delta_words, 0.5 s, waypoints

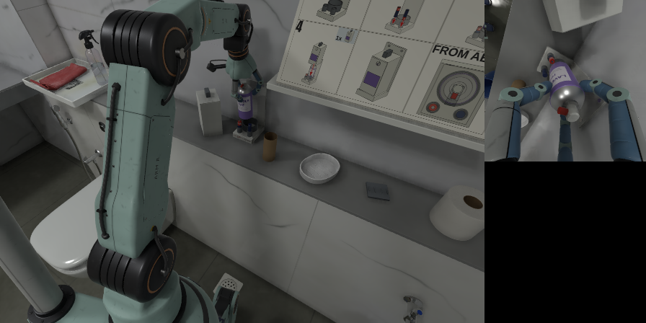R 8 458 783, 12 96 23, 49 -26 83, 46, tips 0 -31 146, 29 17 146, -25 15 146. Base. Camera 642, 0 71 70, 100 0 0

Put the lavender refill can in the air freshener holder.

R right 12 down 24 away 4 tipaway 4 cw 1 tipright 2 close 15t500521492i473483487m524486488
